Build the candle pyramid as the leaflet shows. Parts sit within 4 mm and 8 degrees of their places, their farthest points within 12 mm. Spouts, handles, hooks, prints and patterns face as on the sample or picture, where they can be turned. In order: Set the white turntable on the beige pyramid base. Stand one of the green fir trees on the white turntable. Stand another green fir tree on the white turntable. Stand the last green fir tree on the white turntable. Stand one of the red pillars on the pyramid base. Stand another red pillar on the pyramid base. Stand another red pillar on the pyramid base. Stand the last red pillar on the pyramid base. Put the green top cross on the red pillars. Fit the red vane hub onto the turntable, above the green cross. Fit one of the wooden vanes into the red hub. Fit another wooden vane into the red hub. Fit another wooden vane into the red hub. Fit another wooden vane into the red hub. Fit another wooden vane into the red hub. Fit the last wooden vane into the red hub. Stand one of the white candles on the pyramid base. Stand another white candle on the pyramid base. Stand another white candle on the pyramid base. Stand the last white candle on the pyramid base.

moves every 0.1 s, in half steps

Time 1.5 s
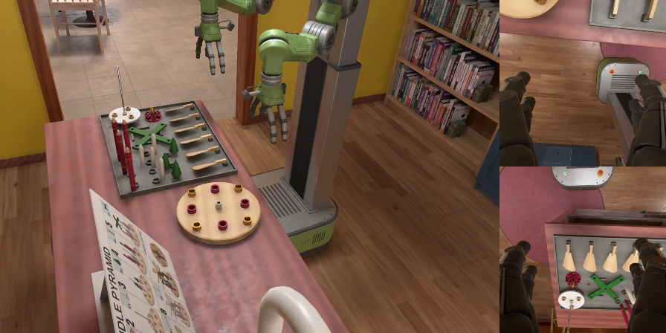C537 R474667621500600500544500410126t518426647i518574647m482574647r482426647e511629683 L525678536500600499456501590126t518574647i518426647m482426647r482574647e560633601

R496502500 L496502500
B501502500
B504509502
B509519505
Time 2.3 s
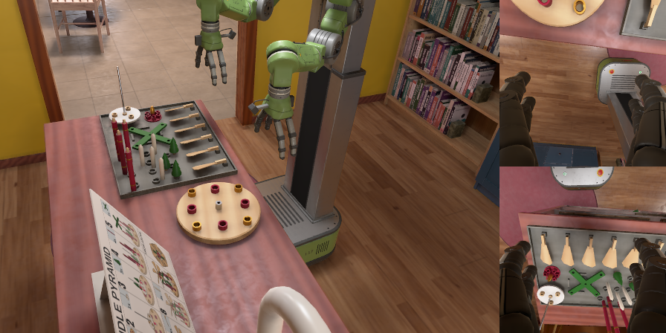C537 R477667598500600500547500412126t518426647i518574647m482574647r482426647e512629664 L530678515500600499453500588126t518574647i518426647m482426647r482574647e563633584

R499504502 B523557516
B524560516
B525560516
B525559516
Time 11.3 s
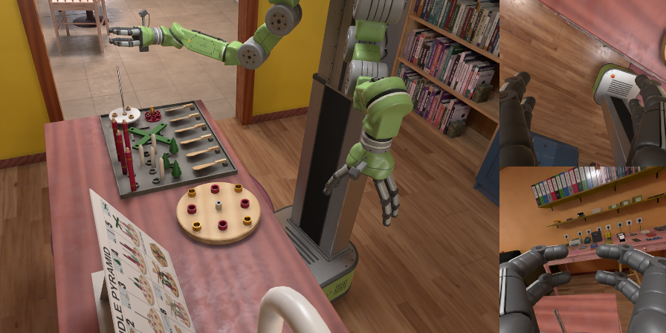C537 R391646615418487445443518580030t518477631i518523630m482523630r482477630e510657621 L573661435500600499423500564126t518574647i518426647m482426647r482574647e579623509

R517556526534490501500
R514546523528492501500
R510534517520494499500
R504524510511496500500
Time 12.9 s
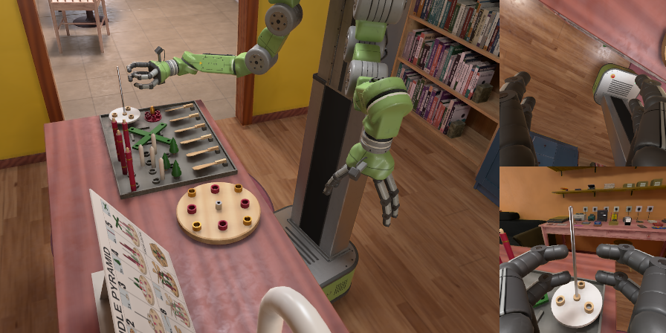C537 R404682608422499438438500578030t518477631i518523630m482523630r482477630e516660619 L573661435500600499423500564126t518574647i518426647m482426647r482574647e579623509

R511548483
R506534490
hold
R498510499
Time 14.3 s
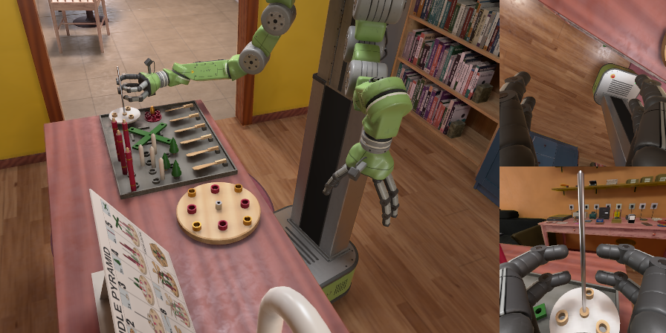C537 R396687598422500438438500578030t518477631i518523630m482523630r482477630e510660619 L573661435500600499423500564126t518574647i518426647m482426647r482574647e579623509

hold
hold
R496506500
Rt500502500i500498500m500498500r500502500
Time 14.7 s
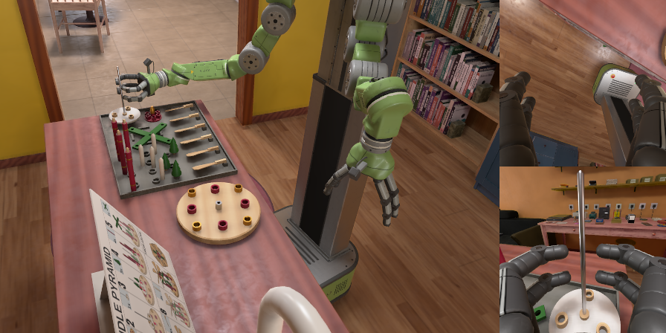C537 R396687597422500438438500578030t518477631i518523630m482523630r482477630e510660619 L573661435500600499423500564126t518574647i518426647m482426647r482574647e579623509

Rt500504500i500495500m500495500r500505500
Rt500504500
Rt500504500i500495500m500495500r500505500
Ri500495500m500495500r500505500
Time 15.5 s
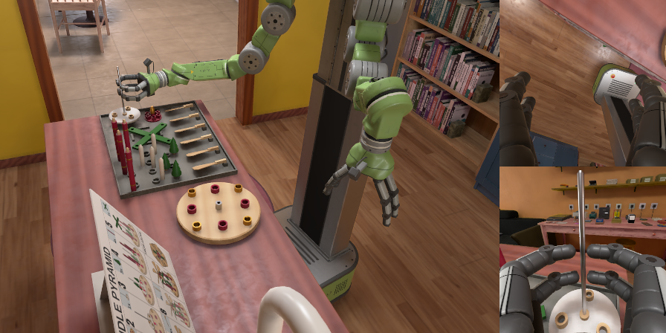C537 R395687597422500438438500578010t518486631i518512630m482512630r482488630e510660619 L573661435500600499423500564126t518574647i518426647m482426647r482574647e579623509

Rt500504500i500495500m500495500r500505500
Rt500504500i500495500m500495500r500505500
Rt500504500i500495500m500500501r500499500
Rt500505500i500501500m500501500
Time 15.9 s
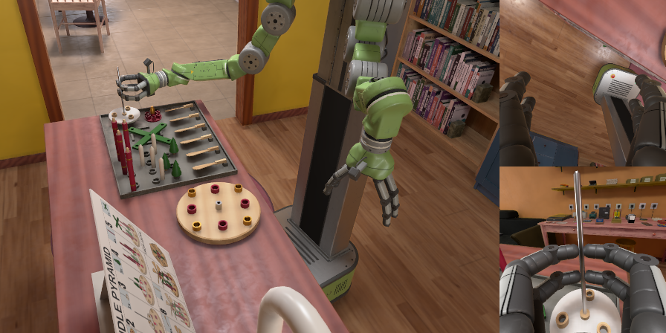C537 R395687597422500438438500578003t518490631i518508632m482510632r482490631e510660619 L573661435500600499423500564126t518574647i518426647m482426647r482574647e579623509

Rt500501499i500497498m500496498r500504498
Rt500502497i500493495m500492495r500508496
Rt500503496i500490494m500490494r500509495
Ri500492495m500492495r500508496
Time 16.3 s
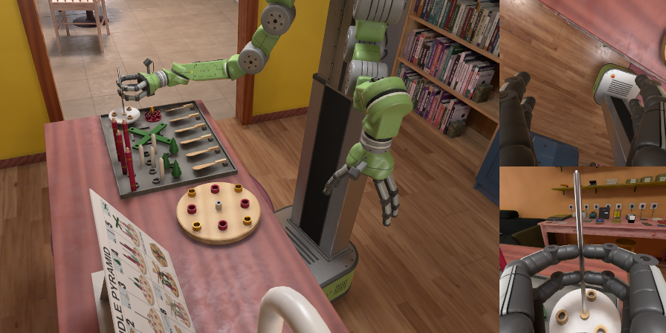C537 R395687597422500438438500578001t518490630i518507630m482508630r482491630e510660619 L573661435500600499423500564126t518574647i518426647m482426647r482574647e579623509

Ri500494497m500493497
hold
hold
R494488500m500493496
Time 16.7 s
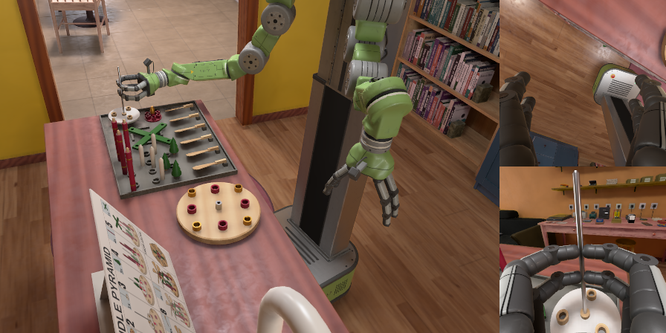C537 R395687597422500438438500578001t518490630i518507630m482508630r482491630e510660619 L573661435500600499423500564126t518574647i518426647m482426647r482574647e579623509

R495468496500498500500
R503456488501492498500
R516456476501484498500
R539460453501476498500
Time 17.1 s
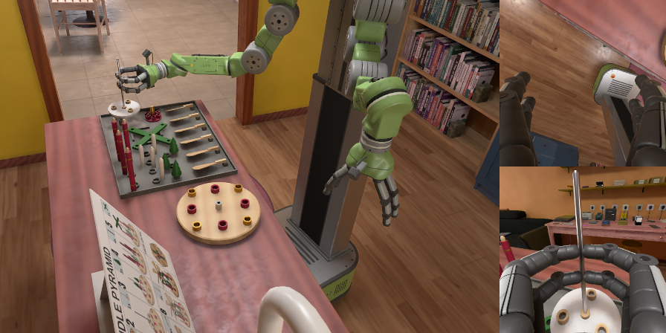C537 R398677593427501432432500573001t518490630i518507630m482508630r482491630e512659618 L573661435500600499423500564126t518574647i518426647m482426647r482574647e579623509

R556468432501470498500
R566472417501466498500
R570474412501464498500
R574474409501464498500
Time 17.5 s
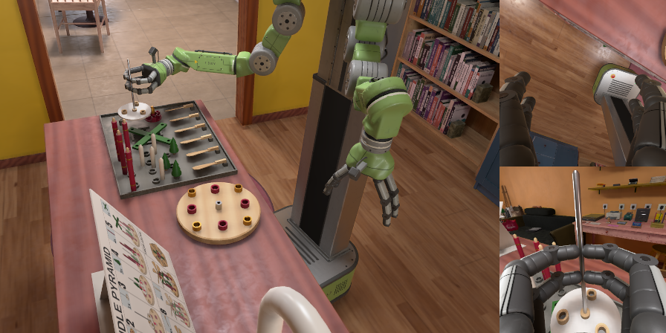C537 R413670575444503417417501556001t518490630i518507630m482508630r482491630e519659616 L573661435500600499423500564126t518574647i518426647m482426647r482574647e579623509

R573474411501464498500
R573472411500462500500
R573472411500462500500
R574472409500462500500
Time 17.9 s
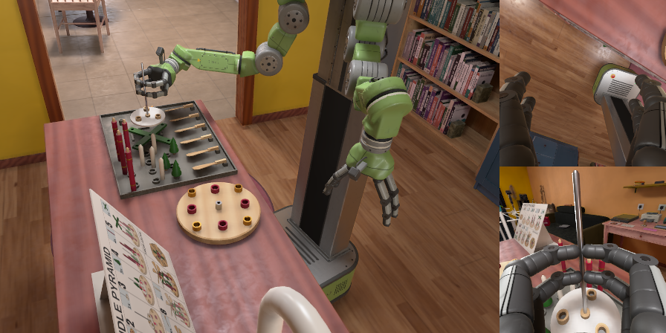C537 R429664556466505406406501534001t518490630i518507630m482508630r482491630e523659614 L573661435500600499423500564126t518574647i518426647m482426647r482574647e579623509

R574474409500462500500
R574482409500462500500
R574494409498462499500
R574508407499462497500
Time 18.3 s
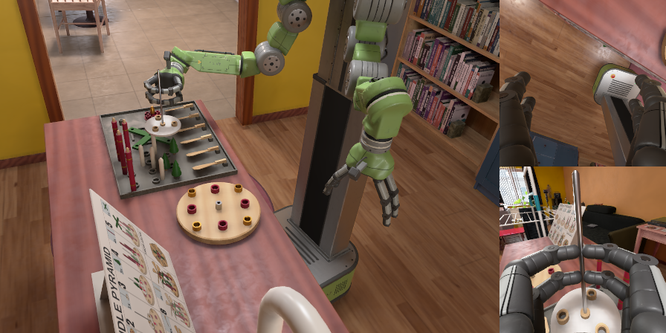C537 R445660536491505400400501509001t518490630i518507630m482508630r482491630e523658614 L573661435500600499423500564126t518574647i518426647m482426647r482574647e579623509

R573520406498462499500
R573526406498462499500
R574528407498464499500
R575528405498464499500
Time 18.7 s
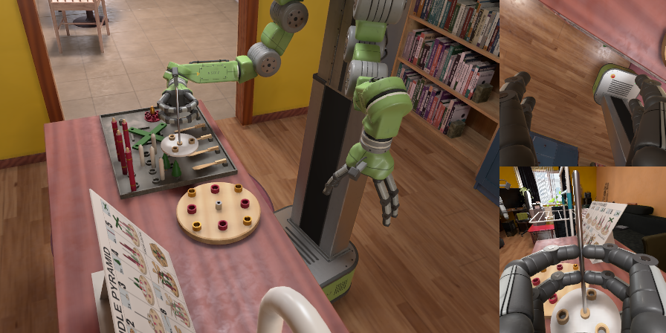C537 R460664519514504401401502486001t518490630i518507630m482508630r482491630e518658611 L573661435500600499423500564126t518574647i518426647m482426647r482574647e579623509

R575528405498464499500
R572528408499464497500
R568526411499466497500
R560524421498470499500
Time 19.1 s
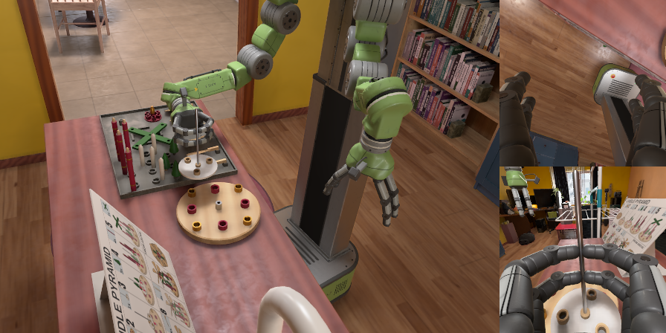C537 R476668500538503407407502462001t518490630i518507630m482508630r482491630e510657603 L573661435500600499423500564126t518574647i518426647m482426647r482574647e579623509

R555522429498472499500
R545518443498478499500t500503499
R534514453500482500500
R522512466501488498500
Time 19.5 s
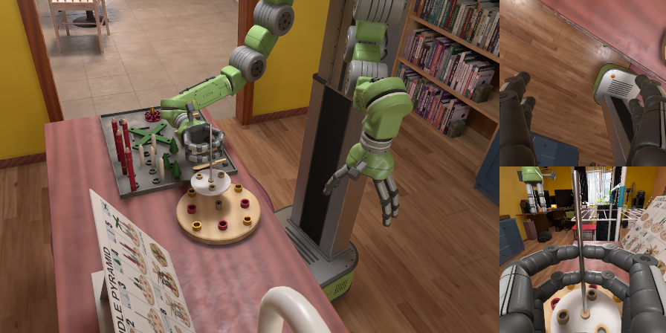C537 R487671487554501416416502446001t518490630i518507630m482508630r482491630e504655593 L573661435500600499423500564126t518574647i518426647m482426647r482574647e579623509

R513508477500492500500
R506508490500496500500
hold
hold
hold
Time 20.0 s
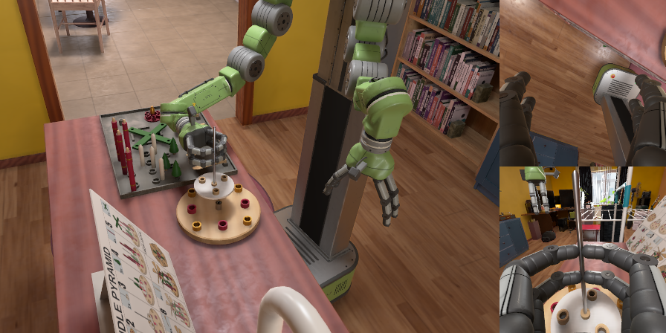C537 R489672484556501417417502444001t518490630i518507630m482508630r482491630e503654590 L573661435500600499423500564126t518574647i518426647m482426647r482574647e579623509

R503512488
R510520476501500498500
R513520473
R511516479503500499500
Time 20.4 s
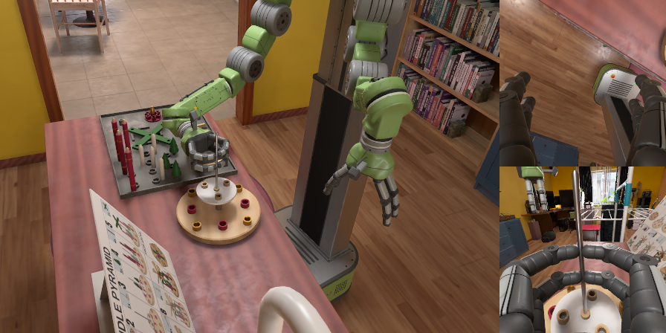C537 R490674481556501417417503444001t518490630i518507630m482508630r482491630e502653588 L573661435500600499423500564126t518574647i518426647m482426647r482574647e579623509

R505512489
hold
hold
R496502500
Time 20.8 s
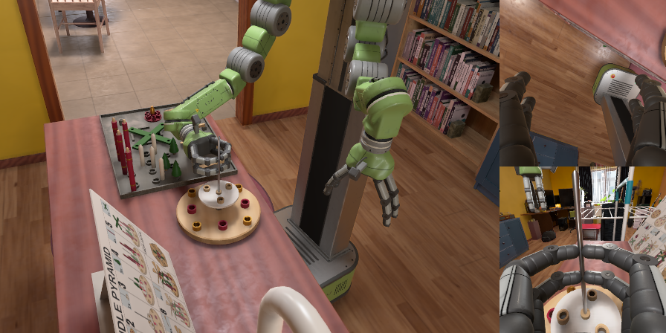C537 R492675479556502417417503444001t518490630i518507630m482508630r482491630e502653587 L573661435500600499423500564126t518574647i518426647m482426647r482574647e579623509

hold
R496508498i500495498r500508495
R496512498
R496516500
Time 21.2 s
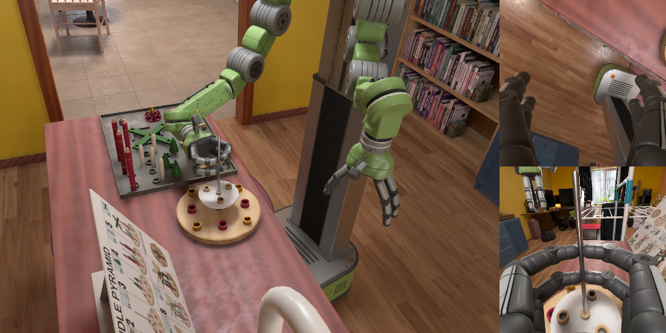C537 R492676479556502417417503444001t518490630i518507630m482508630r482491630e502653587 L573661435500600499423500564126t518574647i518426647m482426647r482574647e579623509

R496518500
R496520500
R496520498
R496520498
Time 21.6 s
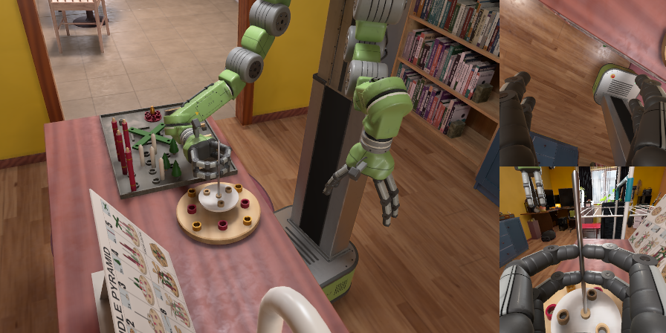C537 R492679479556501417417503444001t518490630i518507630m482508630r482491630e501653586 L573661435500600499423500564126t518574647i518426647m482426647r482574647e579623509

R496522500
R496520500
R494514500
R496510498
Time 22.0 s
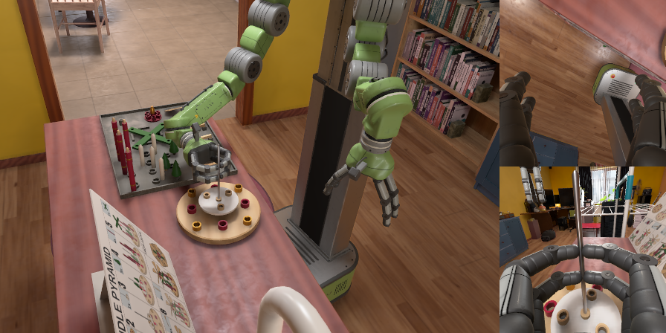C537 R492682479556501417417503444001t518490630i518507630m482508630r482491630e501652585 L573661435500600499423500564126t518574647i518426647m482426647r482574647e579623509

hold
hold
hold
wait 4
Rt500501500i500497500m500495499r500506498
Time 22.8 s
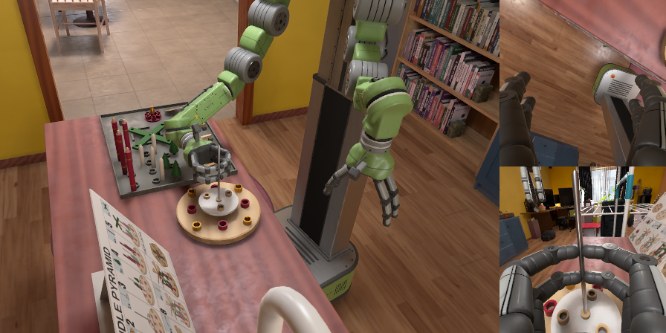C537 R492682479556502417417503444001t518490631i518507630m482508630r482491630e501652585 L573661435500600499423500564126t518574647i518426647m482426647r482574647e579623509

Rt500490510i500512512m500510511r500491511
Rt500465518i500538519m500537519r500464519
Rt500449515i500555515m500555515r500450516
Rt500451505i500553504m500553505r500450506
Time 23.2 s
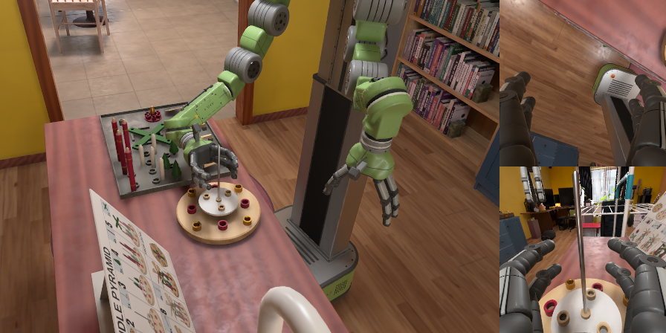C537 R492682479556502417417503444086t518448649i518550650m482550650r482452650e501652585 L573661435500600499423500564126t518574647i518426647m482426647r482574647e579623509

hold
Rt500486498i500516497m500516497r500482497
Rt500495499i500506498m500506498r500491498
Rt500497499
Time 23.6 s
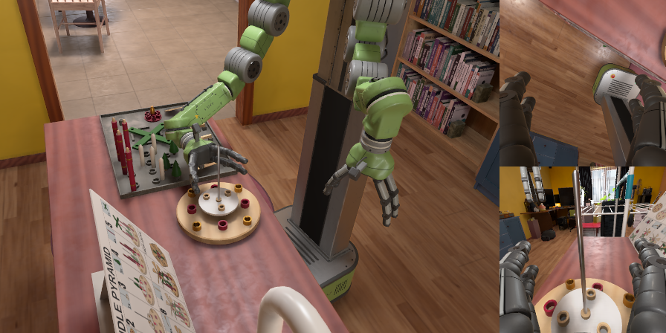C537 R492682479556502417417503444126t518426647i518574647m482573647r482427647e501652585 L573661435500600499423500564126t518574647i518426647m482426647r482574647e579623509

hold
hold
Rt500501500
R492504503t500508501i500494500m500494500r500505500
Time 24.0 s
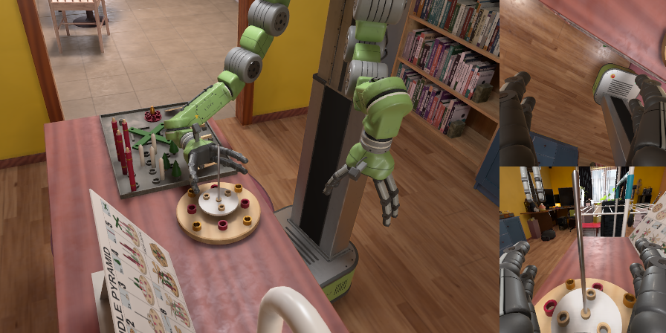C537 R492682479556502417417503444126t518426646i518574646m482574647r482427647e501652585 L573661435500600499423500564126t518574647i518426647m482426647r482574647e579623509

R485504511502500501500t500513500i500488500m500489500r500511499
R479504520505500504500t500512500i500488500m500488500r500511500
R476504523506500507500t500509500i500489500m500489500r500510500
R475504524509498510500t500506500i500488500m500489500r500511500
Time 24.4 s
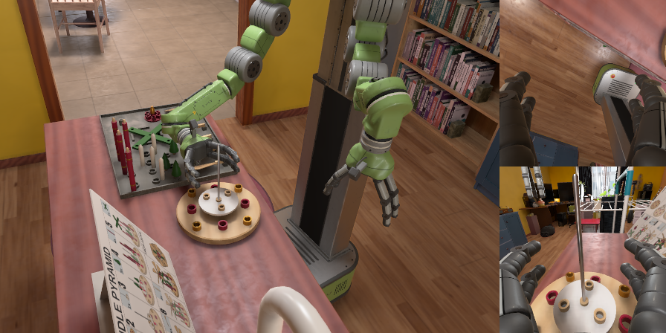C537 R489682484556506417417502444102t518441647i518559647m482559647r482440647e501653588 L573661435500600499423500564126t518574647i518426647m482426647r482574647e579623509

R474506526516498515500t500504500i500488500m500489500r500511500
R471508529521496522500t500504500i500488500m500489500r500511500
R468510530524496527500t500506500i500488500m500489500r500511500
R466512530527494530500t500508500i500488500m500489500r500511500
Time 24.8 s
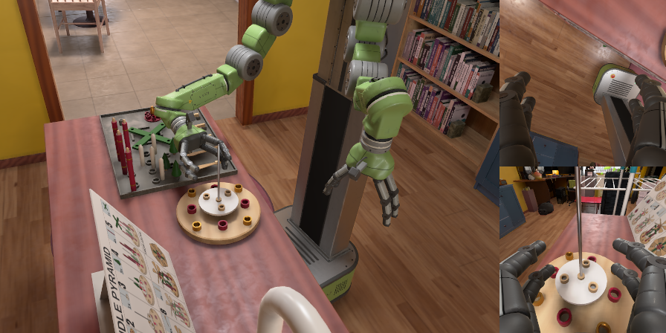C537 R484683489555524420418498443084t518446647i518546647m482547647r482452647e501653591 L573661435500600499423500564126t518574647i518426647m482426647r482574647e579623509

R468516532530494534500t500509500i500488500m500488500r500511500
R466516531532492537500t500509500i500488500m500488500r500512500
R465518533534492538500t500509500i500488500m500488500r500512500
R464516531535490536500t500508500i500495500m500495500r500511500
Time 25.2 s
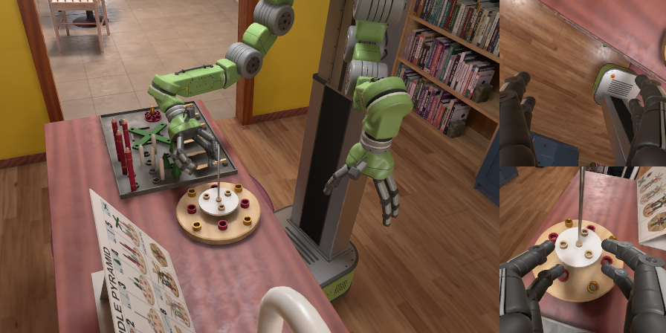C537 R477687498548558434423492437055t518459647i518530647m482532647r482468647e501651591 L573661435500600499423500564126t518574647i518426647m482426647r482574647e579623509

R466518531535490536500t500510500i500495500m500495500r500506500
R466516530535490536500t500512500i500498500m500496500r500504500
R468518532533490535500t500503500i500494499m500493499r500506499
R468516530534488533500t500511498i500482495m500481495r500518495
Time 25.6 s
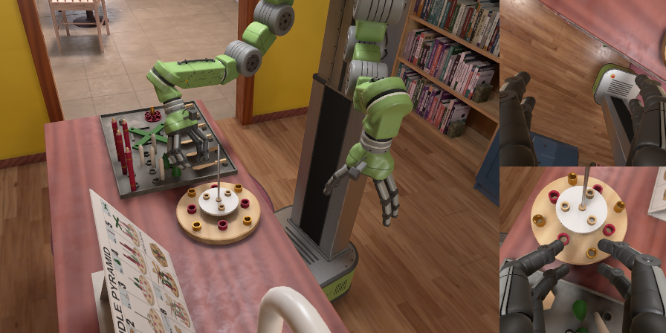C537 R471691505534582454430490429041t518469647i518525646m482526646r482475647e500648589 L573661435500600499423500564126t518574647i518426647m482426647r482574647e579623509

R469516528534488533500t500504500i500501500m500499500r500500499
R471516525531488530500t500503500i500505501r500495501
R473518524528490527500m500509502
R476516521526490526500
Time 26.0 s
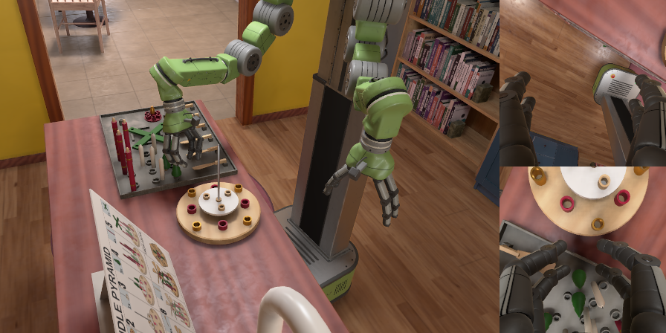C537 R465694511519595476438493422037t518473647i518526646m482526647r482474647e500646585 L573661435500600499423500564126t518574647i518426647m482426647r482574647e579623509

R479514520523492522500
R480512518520492519500
R481512516519492516500
R484512513518494514500
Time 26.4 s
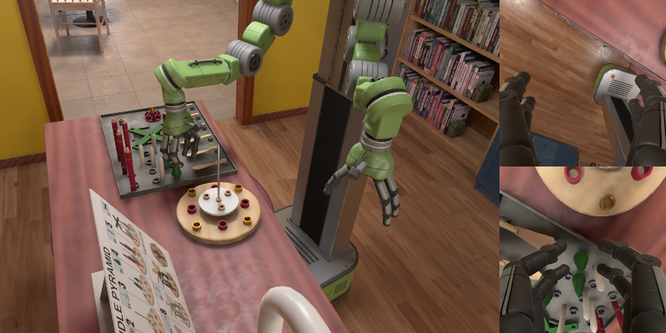C537 R461696515507599492443497418038t518473647i518527646m482527647r482473647e500645582 L573661435500600499423500564126t518574647i518426647m482426647r482574647e579623509

R487510510514496512500
R488510508510496508500
R491508507508496507500
R491508505507498505500
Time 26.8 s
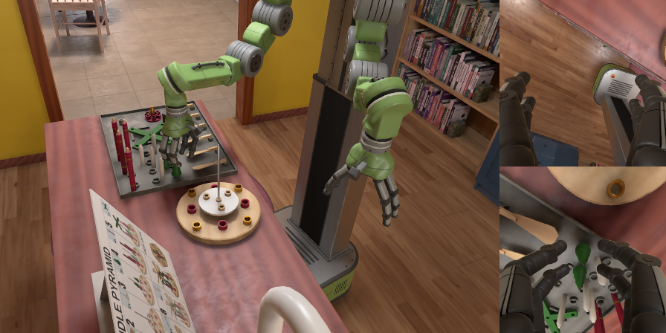C537 R460697517500600499445499416038t518473647i518527646m482527647r482473647e501645581 L573661435500600499423500564126t518574647i518426647m482426647r482574647e579623509

hold
hold
hold
R496524498499500502500
R496544498
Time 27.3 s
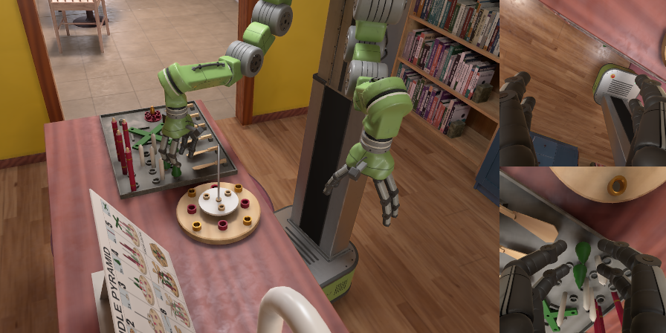C537 R459697517500600500445500416038t518473647i518527646m482527647r482473647e501645580 L573661435500600499423500564126t518574647i518426647m482426647r482574647e579623509

R496558498
R496558498
R496550498
R496534498
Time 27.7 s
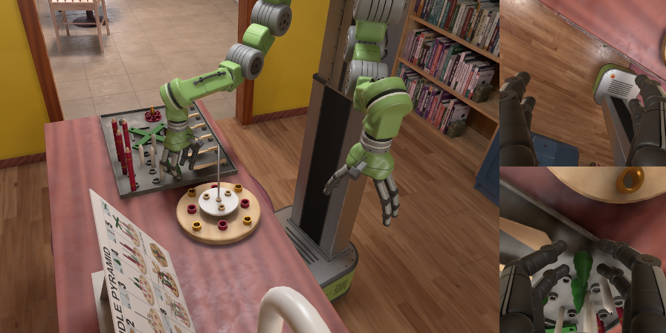C537 R459709517499600500445500416038t518473647i518527646m482527647r482473647e501647580 L573661435500600499423500564126t518574647i518426647m482426647r482574647e579623509

R496518498
hold
hold
R497506501m500491500r500509500
Rm500492501r500508501
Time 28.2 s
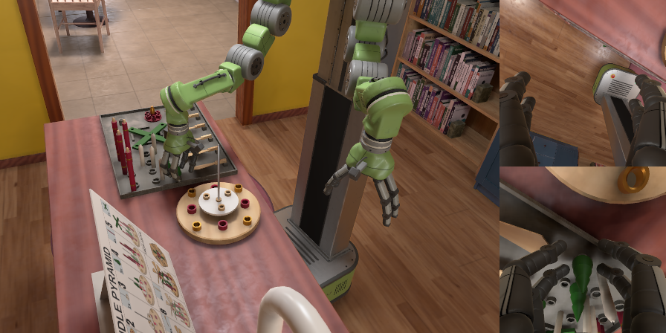C537 R459710517499600500445499416038t518473647i518527646m482526647r482475647e502648581 L573661435500600499423500564126t518574647i518426647m482426647r482574647e579623509

Rm500492501r500508501
R496504498m500491500r500509500
Rm500491500r500510499
Rm500490499r500511498
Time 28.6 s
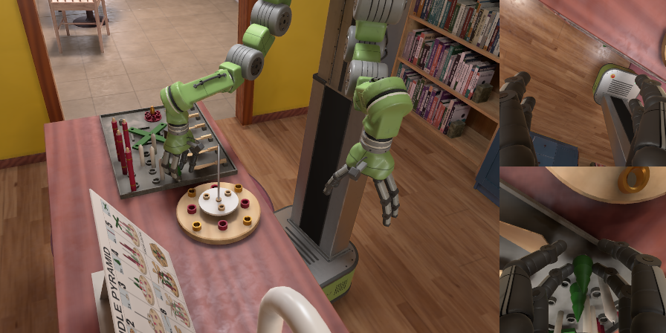C537 R459710517499600500445499416038t518473647i518527646m482520649r482480649e502648581 L573661435500600499423500564126t518574647i518426647m482426647r482574647e579623509

Rm500489498
hold
hold
R496488498500500500500
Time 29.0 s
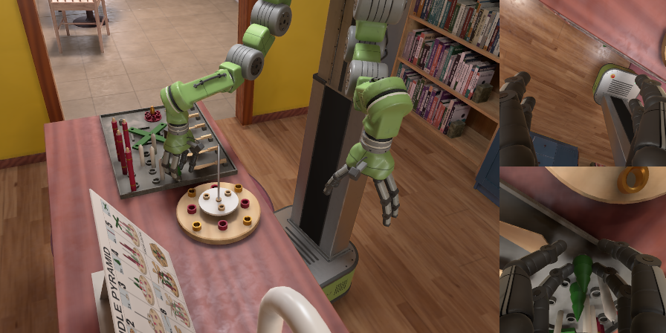C537 R459710517499600500445499416038t518473647i518527646m482519649r482480649e502648581 L573661435500600499423500564126t518574647i518426647m482426647r482574647e579623509

R499468497500498500500
R513452495500494500500
R535454495501488498500
R569464494501482498500
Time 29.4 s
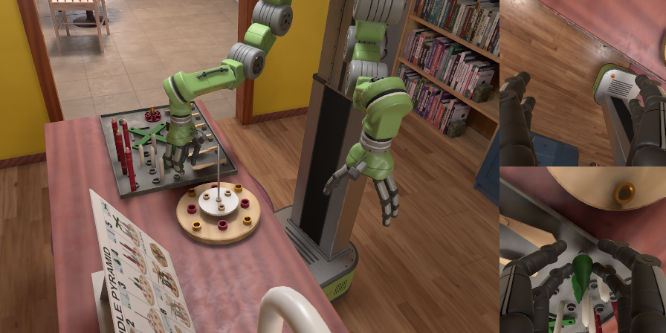C537 R463701516499600499449499414038t518473647i518527646m482519650r482480649e503647581 L573661435500600499423500564126t518574647i518426647m482426647r482574647e579623509

R596476492501476498500
R612480489501474498500
R614482484503472499500
R606482463503472499500
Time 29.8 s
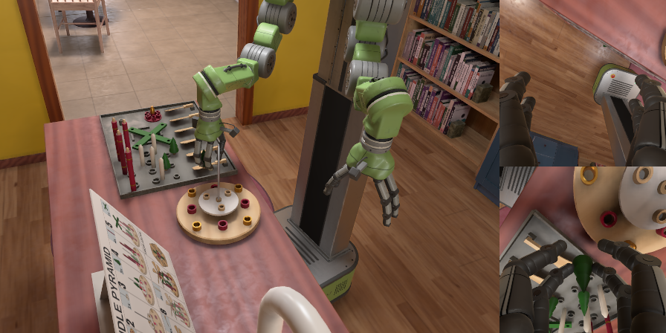C537 R485696513498600500465499406038t518473647i518527646m482519650r482480649e513648584 L573661435500600499423500564126t518574647i518426647m482426647r482574647e579623509

R593482441501472498500
R581480423501474498500
R571482421501476498500
R553488429501478498500
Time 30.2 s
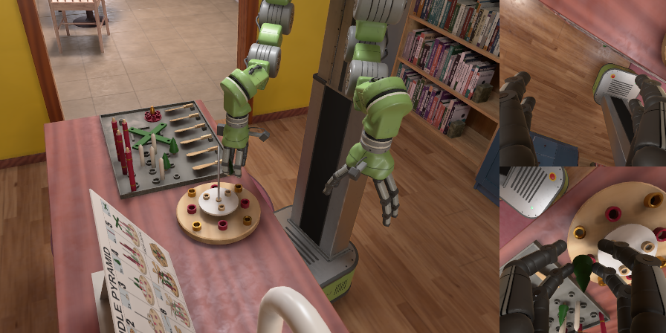C537 R503691499498600500483500401038t518473647i518527646m482519650r482480649e517643574 L573661435500600499423500564126t518574647i518426647m482426647r482574647e579623509

R530496441499480497500
R500506457499486497500
R478514469499490497500
R470516479
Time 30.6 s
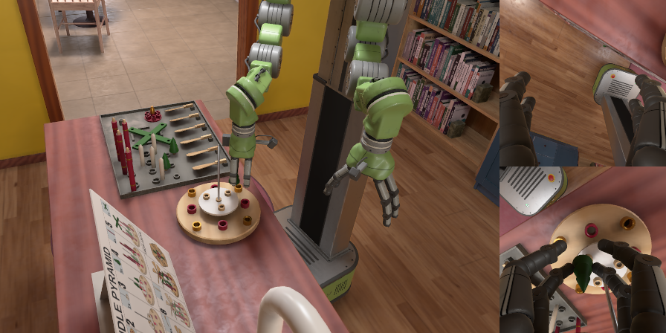C537 R506691490499600501494501400038t518473647i518527646m482519650r482480649e516639565 L573661435500600499423500564126t518574647i518426647m482426647r482574647e579623509

R473512487498498499500
R483508493
hold
hold
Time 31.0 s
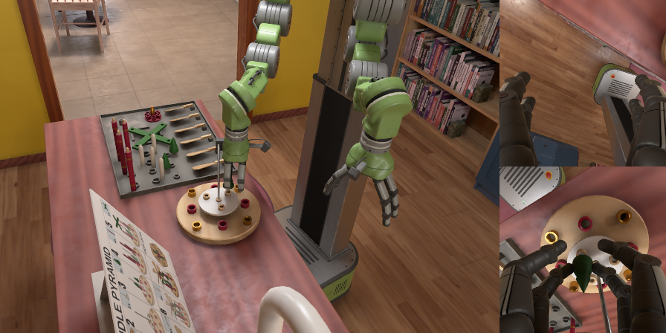C537 R502693487500600500496500400038t518473647i518527646m482519650r482480649e515638563 L573661435500600499423500564126t518574647i518426647m482426647r482574647e579623509

hold
hold
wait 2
R497502501
hold
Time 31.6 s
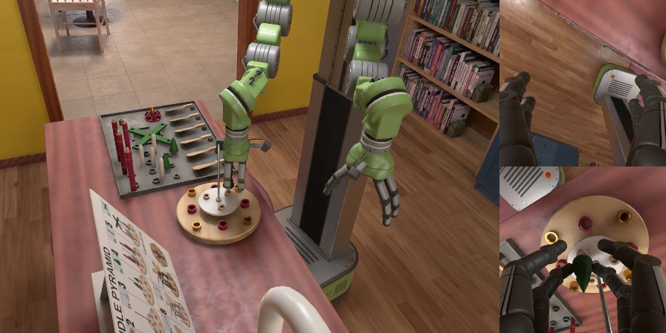C537 R502693487500600500495500400038t518473647i518527646m482519650r482480649e515638563 L573661435500600499423500564126t518574647i518426647m482426647r482574647e579623509

hold
hold
R494510504498500499500
R493516506496500498500
R493516506496500498500
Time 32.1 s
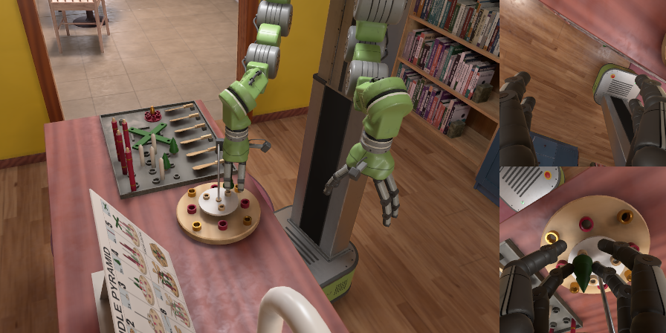C537 R502694488500600499495499400038t518473647i518527646m482519650r482480649e515639564 L573661435500600499423500564126t518574647i518426647m482426647r482574647e579623509

R495510502
R496514500
R497520501
R499528502497500503500
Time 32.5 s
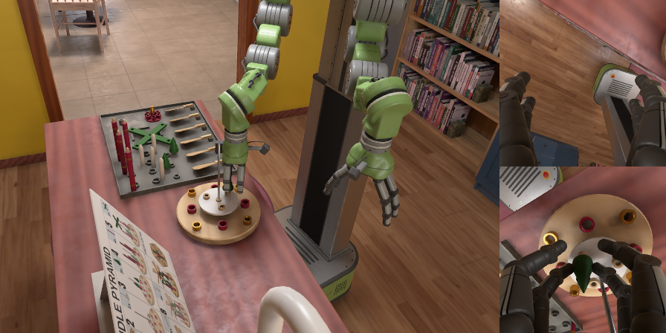C537 R502696488500600498495498400038t518473647i518527646m482519649r482480649e515640565 L573661435500600499423500564126t518574647i518426647m482426647r482574647e579623509

R500532506494498504500
R500526506
hold
hold
